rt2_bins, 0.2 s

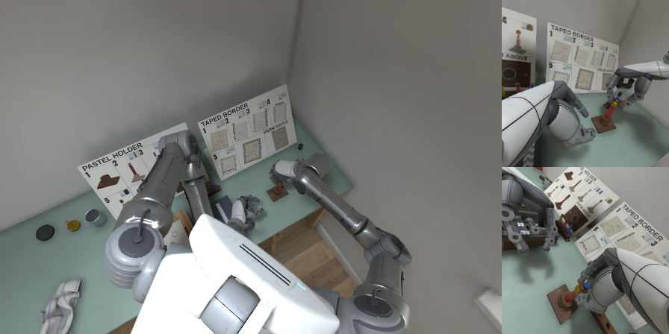R 553 -3 115, 0 1 -100, 26 97 0, 16, tips 16 33 134, 26 65 136, 7 65 135, -11 46 60. L 431 53 113, 49 -58 -64, -76 -64 0, 13, tips 15 -30 134, 17 -71 136, 7 -47 80, -11 -43 71. Base. Camera 57 -23 1139, 46 13 -88, 28 -96 0

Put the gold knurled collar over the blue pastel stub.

0 128 127 128 128 128 92 253 128 128 128 128 128 128 128 128 128 128 128 128 128 128 128 128 128 128 223 128 128 128 128 128 128 128 128 128 128 128 128 128 128 128
